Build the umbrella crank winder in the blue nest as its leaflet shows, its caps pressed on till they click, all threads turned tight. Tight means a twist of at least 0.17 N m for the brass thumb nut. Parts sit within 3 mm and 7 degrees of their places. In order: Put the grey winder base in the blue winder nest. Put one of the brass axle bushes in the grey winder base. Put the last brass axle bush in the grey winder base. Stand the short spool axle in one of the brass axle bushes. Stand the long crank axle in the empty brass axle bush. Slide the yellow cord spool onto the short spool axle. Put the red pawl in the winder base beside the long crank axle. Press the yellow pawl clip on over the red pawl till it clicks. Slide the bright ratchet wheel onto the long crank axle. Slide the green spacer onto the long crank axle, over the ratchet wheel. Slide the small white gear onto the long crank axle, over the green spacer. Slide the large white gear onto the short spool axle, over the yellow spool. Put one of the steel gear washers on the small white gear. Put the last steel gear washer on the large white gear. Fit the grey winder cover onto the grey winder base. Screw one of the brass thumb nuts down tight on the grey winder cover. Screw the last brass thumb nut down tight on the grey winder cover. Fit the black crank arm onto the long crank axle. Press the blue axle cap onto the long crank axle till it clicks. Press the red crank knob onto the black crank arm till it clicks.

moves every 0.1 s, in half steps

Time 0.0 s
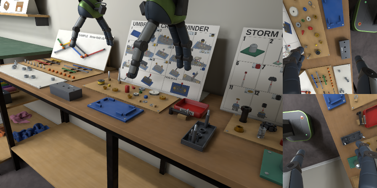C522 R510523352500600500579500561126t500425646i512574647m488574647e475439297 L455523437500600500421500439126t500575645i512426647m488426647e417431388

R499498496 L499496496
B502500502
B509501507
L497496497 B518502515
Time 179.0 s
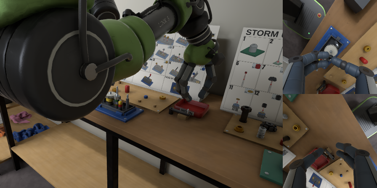C522 R538548377500600500406500466031t500475645i512523646m488523646e475511301 L475553406500600500506500600004t500511629i512490631m488490630e391511369

L498514501503500501500
L499530503505500502500
L500536504506500504500
L501530502
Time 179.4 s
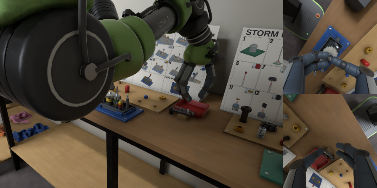C522 R538548377500600500406500466031t500475645i512523646m488523646e475511301 L475557406498600502506498600004t500511629i512490631m488490630e391511369

L500522500
L500518500
L498516501
L498512501
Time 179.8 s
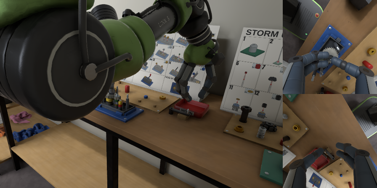C522 R538548377500600500406500466031t500475645i512523646m488523646e475511301 L475561406498600503506497600004t500511629i512490631m488490630e391511369

L497508499
hold
hold
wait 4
Lt500499500i500501500m500501500
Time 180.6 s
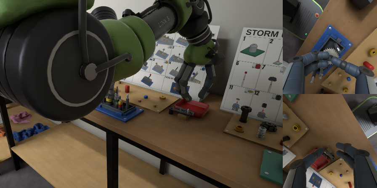C522 R538548377500600500406500466031t500475645i512523646m488523646e475511301 L475561406498600503506497600004t500511629i512490631m488490630e391511369

Lt500502500i500498500m500498500
Lt500503500i500497500m500497500
Lt500505500i500494500m500495500
Lm500495500
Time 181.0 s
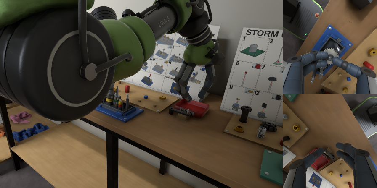C522 R538548377500600500406500466031t500475645i512523646m488523646e475511301 L475561406498600503506497600011t500515629i512486631m488487631e391511369

Lt500503501i500496500m500496500
hold
hold
Lt500501500
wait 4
L499492498
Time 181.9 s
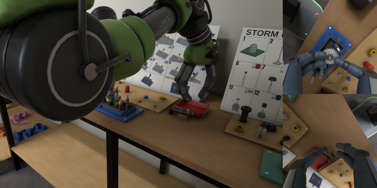C522 R538548377500600500406500466031t500475645i512523646m488523646e475511301 L475561406498600503506497600017t500517629i512484631m488484631e391511369

L499482498
L497466499
L498450501497500499500
L498444501497500497500
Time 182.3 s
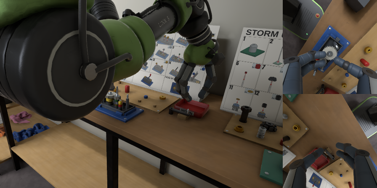C522 R538548377500600500406500466031t500475645i512523646m488523646e475511301 L475555407498600502506498600017t500517629i512484631m488484631e391511369

L498450501496500495500
L497466499497500497500
L497482499
hold
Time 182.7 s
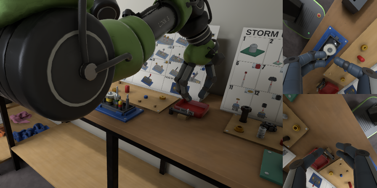C522 R538548377500600500406500466031t500475645i512523646m488523646e475511301 L475550407500600500506500600017t500517629i512484631m488484631e392511369

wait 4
L499498498
hold
hold
R497500499 L499500498
hold
Re499492498 Le498492501
R499500498e498484496 Le497484499
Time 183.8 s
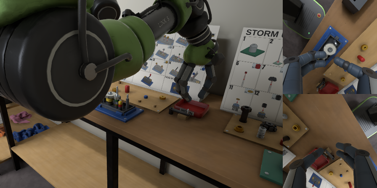C522 R538548377500600500406500466031t500475645i512523646m488523646e475511301 L475550406500600500506500600017t500517629i512484631m488484631e392511369

Re498478496 Le496478500
Re498474495 Le496474500
Re498470495 Le496470500
Re498464495 L499502498e495464498
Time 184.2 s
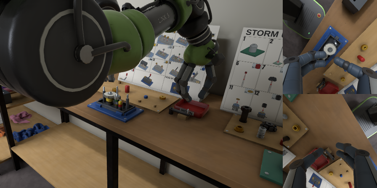C522 R538548377500600500406500466031t500475645i512523646m488523646e475506300 L475550406500600500506500600017t500517629i512484631m488484631e391506369

Re498460495 Le495460498
Re498456495 Le496456500
Re498452496 Le496454500
Re498450496 Le497450499
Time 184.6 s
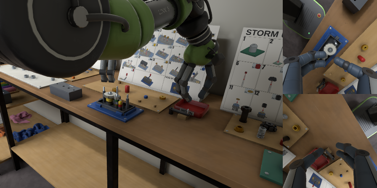C522 R538548377500600500406500465031t500475645i512523646m488523646e474499299 L475550406500600500506500600017t500517629i512484631m488484631e390499369

R497500499e499448498 Le497448499
Re499448498 Le500448500
Re500448500 Le500448500
Re501448502 Le503448501
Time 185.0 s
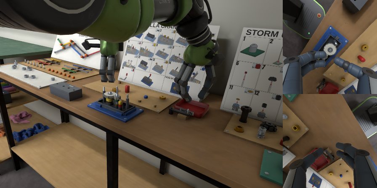C522 R538548377500600500406500466031t500475645i512523646m488523646e474490299 L475550406500600500506500600017t500517629i512484631m488484631e390490369

Re501448502 Le503448501
Re502448504 Le504448500
Re502448505 Le505448502
Re505448507 L497498499e507448501
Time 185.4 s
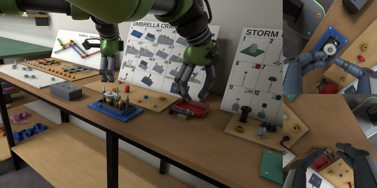C522 R538548377500600500406500466031t500475645i512523646m488523646e475481299 L475550406500600500506500600017t500517629i512484631m488484631e391481369

Re505448507 Le508448503
Re506448508 Le510448502
Re506448508 Le512448503
Re506454508 Le512452503
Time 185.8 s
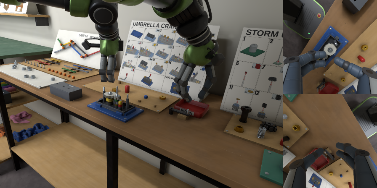C522 R538548377500600500406500466031t500475645i512523646m488523646e476472301 L475550406500600500506500600017t500517629i512484631m488484631e393472369

R499498498e506460508 Le512458503
R499496498e505468507 Le510466502
Re505472507 Le508472503
hold
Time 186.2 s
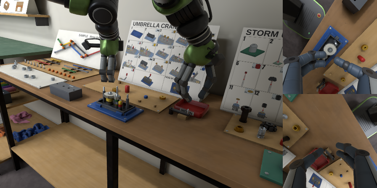C522 R538548377500600500406500466031t500475645i512523646m488523646e476465302 L475550406500600500506500600017t500517629i512484631m488484631e395465370

Re502484505 L497496499e505482502
Le504488500
L500496500
hold
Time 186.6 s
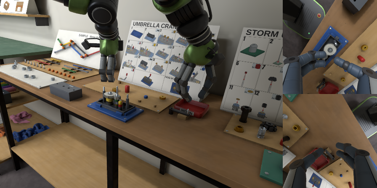C522 R538548377500600500406500466031t500475645i512523646m488523646e477463303 L475550406500600500506500600017t500517629i512484631m488484631e396463370

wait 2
Lt500501501m500499501
Lt500508508i500492507m500492507
Lt500527517i500474516m500474516
Lt500546516i500459516m500460516
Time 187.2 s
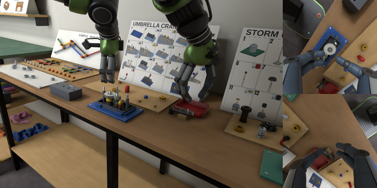C522 R538548377500600500406500466031t500475645i512523646m488523646e477463303 L475550406500600500506500600034t500526638i512475638m488475638e396463370

Lt500547508i500455509m500455509
hold
Lt500516498i500483499m500482499
Li500491498m500491498
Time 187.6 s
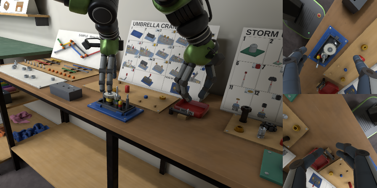C522 R538548377500600500406500466031t500475645i512523646m488523646e477463303 L475550406500600500506500600124t500572646i512432648m488431648e396463370

Lm500495499
L496498500500496500500t500495499i500504499m500504499
L485500505500480500500t500488500i500512500m500511500
L474500511500462500500i500512500m500511500
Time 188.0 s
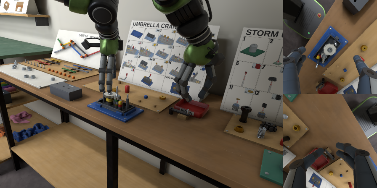C522 R538548377500600500406500466031t500475645i512523646m488523646e477463303 L475550407500600500502500600119t500569646i512433647m488433647e396463370

L462500517500444500500t500489500i500511500m500511500
L456500519500434500500t500489500i500511500m500511500
L452500521500430500500t500489500i500511500m500511500
L452500521500428500500t500490500i500511500m500511500
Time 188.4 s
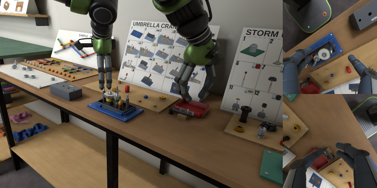C522 R538548377500600500406500466031t500475645i512523646m488523646e477463303 L468550410500600500466500594091t500555646i512447647m488446647e396463371

L451500522500428500500t500490500i500510500m500511500
L451502522501426502500t500497500i500504500m500504500
L451502522501426502500t500497500i500504500m500504500
L452500521501428502500t500501500i500500499m500500499
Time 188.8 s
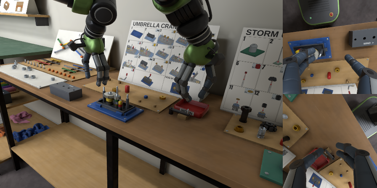C522 R538548377500600500406500466031t500475645i512523646m488523646e477463303 L459550414501600500429500570076t500548646i512455647m488455647e397463372

L452500521500428500500t500498500i500502500m500502500
L452500521500428500500t500497500
L451502522500428500500t500498499i500502500m500502500
L451500524499426503500t500498500i500503500m500502500
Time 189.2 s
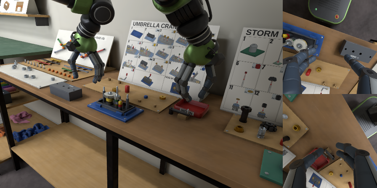C522 R538548377500600500406500466031t500475645i512523646m488523646e477463303 L451551418501600500406501533072t500546646i512457647m488456647e397463373

L451500524499426503500t500499500i500501500m500501500
L450500524500426500500t500499500i500499500
L443502525500426500500i500499500
L436502528500426500500
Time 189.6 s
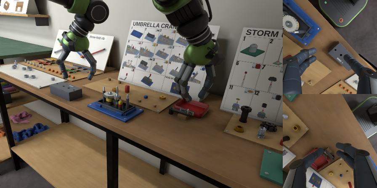C522 R538548377500600500406500466031t500475645i512523646m488523646e477463303 L443551422500600500401500488070t500545646i512458647m488457647e396463375

L434502529500426500500
L434506529501428502500
L443516525501426502500
L454528520500426500500
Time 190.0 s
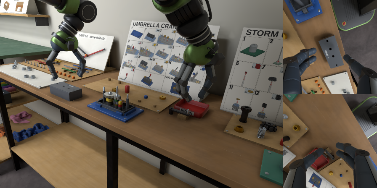C522 R538548377500600500406500466031t500475645i512523646m488523646e477463303 L431552428500600500416500446070t500544646i512458647m488457647e395463376

L471538513500432500500
L482542508500442500500
L492530501500462500500
L496514500
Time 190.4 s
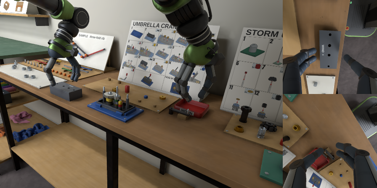C522 R538548377500600500406500466031t500475645i512523646m488523646e477463303 L428559430500600500440500420070t500544646i512458647m488457647e396462380

L499502498500494500500
hold
hold
L500510500500502500500
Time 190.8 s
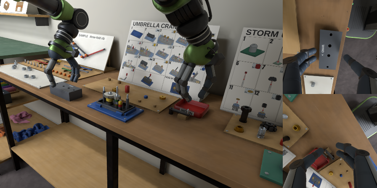C522 R538548377500600500406500466031t500475645i512523646m488523646e477463303 L428559429500600500443500418070t500544646i512458647m488457647e396462381

L503522503
L503530503
L503532501
L500530500
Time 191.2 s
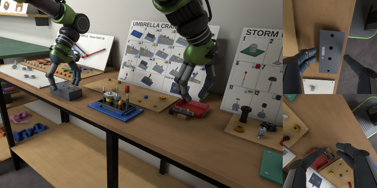C522 R538548377500600500406500466031t500475645i512523646m488523646e477463303 L428564430500600500442500419070t500544646i512458647m488457647e398461384

L498526496
L499516498
hold
hold
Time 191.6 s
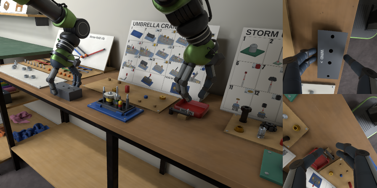C522 R538548377500600500406500466031t500475645i512523646m488523646e477463303 L428568430500600500442500419070t500544646i512458647m488457647e400461386

hold
Lt500496500i500504500m500504500
Lt500495500i500505500m500505500
Lt500495500i500505500m500505500
Lt500495500i500505500m500505500
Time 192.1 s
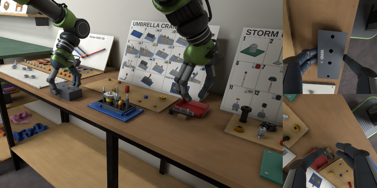C522 R538548377500600500406500466031t500475645i512523646m488523646e477463303 L428568430500600500442500419061t500540646i512462647m488462647e400461386

Lt500495500i500505500m500505500
Lt500495500i500505500m500505500
Lt500499500i500505500m500505500
Lt500496499i500502499m500503499
Lt500490498i500507499m500507499
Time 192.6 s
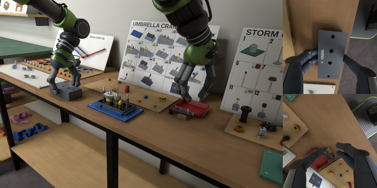C522 R538548377500600500406500466031t500475645i512523646m488523646e477463303 L428568430500600500442500419055t500537646i512465646m488465647e400461386

Lt500483496i500511498m500511498
L497496499500502500500t500482496i500512498m500512498
L497482499500506500500i500514498m500514498
L499464498500514500500
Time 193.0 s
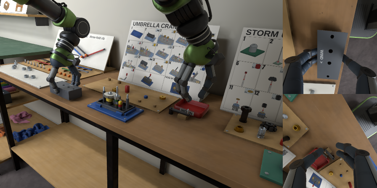C522 R538548377500600500406500466031t500475645i512523646m488523646e477463303 L428566430500600500440500420053t500535645i512465646m488465647e399461386

L499438498500532500500
L502416499500552500500m500514497
L505408496500568500500
L513410490500574500500
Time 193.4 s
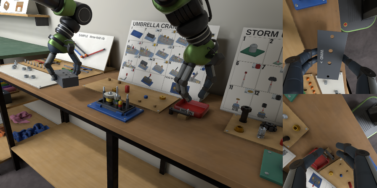C522 R538548377500600500406500466031t500475645i512523646m488523646e477463303 L429552430500600500418500442053t500535645i512466647m488466647e395462378

L529428481500576500500
L547446473500576500500
L567468464500576500500
L579484456500574500500
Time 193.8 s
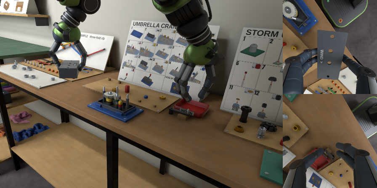C522 R538548377500600500406500466031t500475645i512523646m488523646e477463303 L437544425500600500401500485052t500535645i512466647m488466647e393463373

L579494456500572500500
L570498460500570500500
L558498468500572500500
L549500472500572500500
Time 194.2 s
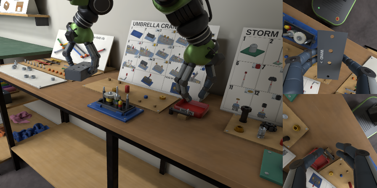C522 R538548377500600500406500466031t500475645i512523646m488523646e477463303 L450543419499600500404499528052t500535645i512466647m488466647e395463373

L545498473499574498500
L543498474499574498500
L543498474501576497500
L543500474502574499500
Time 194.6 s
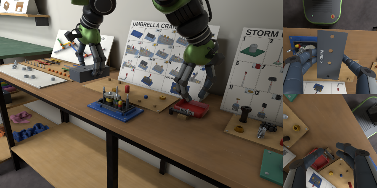C522 R538548377500600500406500466031t500475645i512523646m488523646e477463303 L458543414500600500426500567052t500535645i512466647m488466647e394463371

L543500474502574499500
L545498473500574500500
L545498473499576498500
L543498474499576498500
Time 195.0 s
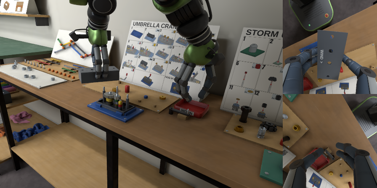C522 R538548377500600500406500466031t500475645i512523646m488523646e477463303 L466543410500600500463500593052t500535645i512466647m488466647e393463370

L543500474499574498500
L543498474499574498500
L544498476501574497500
L543498474501574497500
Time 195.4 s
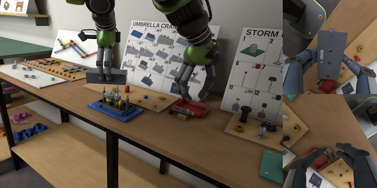C522 R538548377500600500406500466031t500475645i512523646m488523646e477463303 L474543406500600500508500600052t500535645i512466647m488466647e392463369

L543500474501574497500
L543500474500574500500
L538500477500566500500
L531498482499554498500
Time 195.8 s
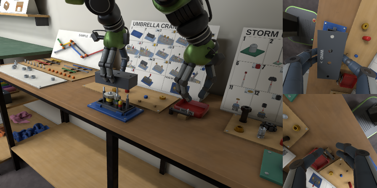C522 R538548377500600500406500466031t500475645i512523646m488523646e477463303 L481544401499600500549500587052t500535645i512466647m488466647e392463369

L519498489499534498500
hold
hold
hold
hold
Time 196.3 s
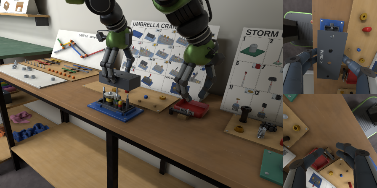C522 R538548377500600500406500466031t500475645i512523646m488523646e477463303 L483544401500600500558500582052t500535645i512466647m488466647e392463369

L487502506
L478508514
L476524515
L483538510
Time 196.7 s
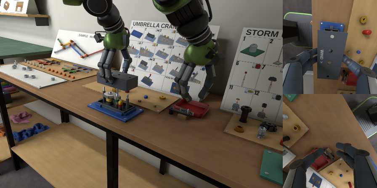C522 R538548377500600500406500466031t500475645i512523646m488523646e477463303 L481545402500600500558500582052t500535645i512466647m488466647e390463369

L489550505
L496552502
L497546499
L499536498
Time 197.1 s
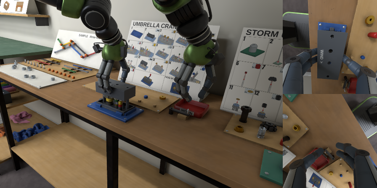C522 R538548377500600500406500466031t500475645i512523646m488523646e477463303 L480554403500600500558500582052t500535645i512466647m488466647e393463370

L499526498
L499518498
L497516499
L497516499
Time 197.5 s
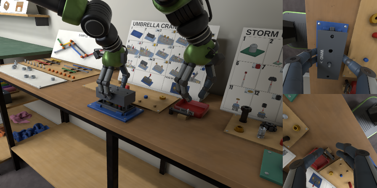C522 R538548377500600500406500466031t500475645i512523646m488523646e477463303 L480558403500600500558500582052t500535645i512466647m488466647e395463370

L500516500
L498514501
L500514500
L497512499
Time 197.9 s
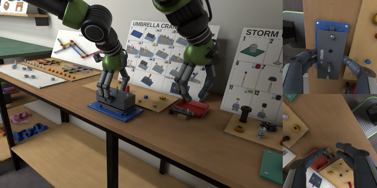C522 R538548377500600500406500466031t500475645i512523646m488523646e477463303 L480561403500600500558500582052t500535645i512466647m488466647e397463370

L499508498
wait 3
Lt500492499i500507499m500507499
Lt500499500i500500501m500500501
Lt500502500i500498500m500499500
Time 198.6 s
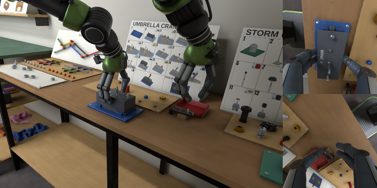C522 R538548377500600500406500466031t500475645i512523646m488523646e477463303 L480562403500600500558500582054t500536645i512465647m488465647e397463371

Lt500503500i500497500m500497500
Lt500504500i500496500m500497500
Li500497500m500497500
Li500497500m500497500
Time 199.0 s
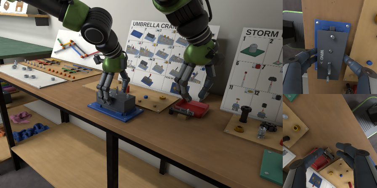C522 R538548377500600500406500466031t500475645i512523646m488523646e477463303 L480563403500600500558500582062t500540645i512461647m488462647e397463371

hold
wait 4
L497490499t500501501
L497476499
L497460499
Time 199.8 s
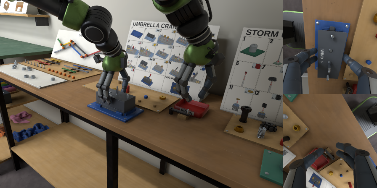C522 R538548377500600500406500466031t500475645i512523646m488523646e477463303 L480561403500600500558500582064t500541646i512460647m488460647e396463370

L499448498
L499444498
L497448499
L499462498
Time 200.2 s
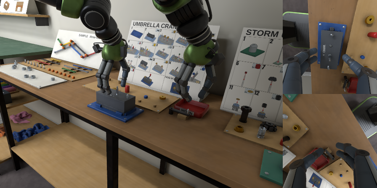C522 R538548377500600500406500466031t500475645i512523646m488523646e477463303 L479552403500600500558500582064t500541646i512460647m488460647e392463369

L500478500
hold
hold
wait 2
Re499506498 L497498499e497506499
